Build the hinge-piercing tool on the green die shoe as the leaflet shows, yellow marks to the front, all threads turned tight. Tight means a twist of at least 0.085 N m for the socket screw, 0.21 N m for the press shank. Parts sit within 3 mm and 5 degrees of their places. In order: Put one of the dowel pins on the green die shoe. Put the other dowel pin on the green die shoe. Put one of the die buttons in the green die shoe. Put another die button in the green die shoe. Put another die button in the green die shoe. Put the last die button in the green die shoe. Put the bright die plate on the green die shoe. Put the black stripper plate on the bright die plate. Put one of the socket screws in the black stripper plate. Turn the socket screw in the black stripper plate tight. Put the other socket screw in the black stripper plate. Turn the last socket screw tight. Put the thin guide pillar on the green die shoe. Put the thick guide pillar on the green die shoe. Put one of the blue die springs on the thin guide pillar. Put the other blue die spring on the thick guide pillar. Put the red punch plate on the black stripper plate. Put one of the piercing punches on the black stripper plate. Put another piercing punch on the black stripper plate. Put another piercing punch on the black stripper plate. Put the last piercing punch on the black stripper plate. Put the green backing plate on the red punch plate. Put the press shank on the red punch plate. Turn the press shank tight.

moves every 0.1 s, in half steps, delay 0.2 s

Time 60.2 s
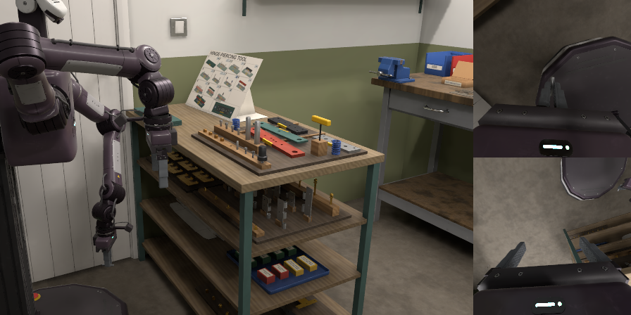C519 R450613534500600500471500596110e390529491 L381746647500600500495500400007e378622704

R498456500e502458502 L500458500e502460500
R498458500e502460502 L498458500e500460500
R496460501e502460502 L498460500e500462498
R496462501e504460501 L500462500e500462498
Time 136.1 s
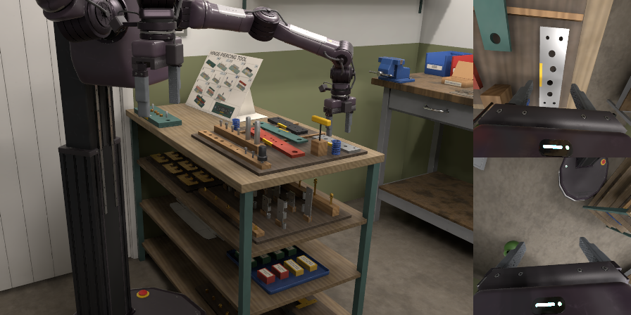C519 R461558477500600500535500594110e386474479 L592625670503600500587498549076e520529666

L489524505502498502500
L488534509503498503500
L491536506
L493530504
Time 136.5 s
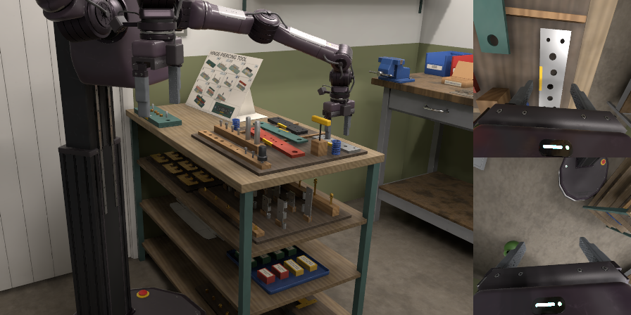C519 R461558477500600500535500594110e387474479 L591630671501600501587498550076e520532662

L494520499
L496508501500500500500
hold
hold
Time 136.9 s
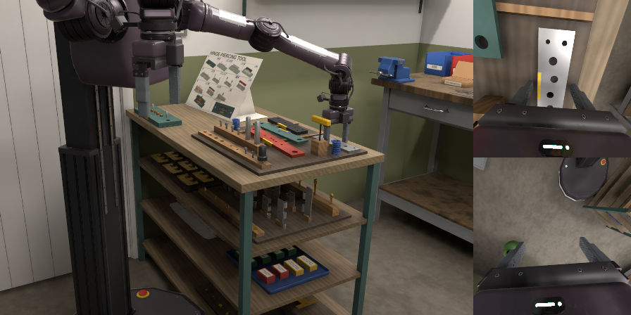C519 R461558477500600500535500594110e386474479 L591635671501600501587499550076e521537657

L494498499500498500460
L494498499500498500460
L494496499500500500460
hold
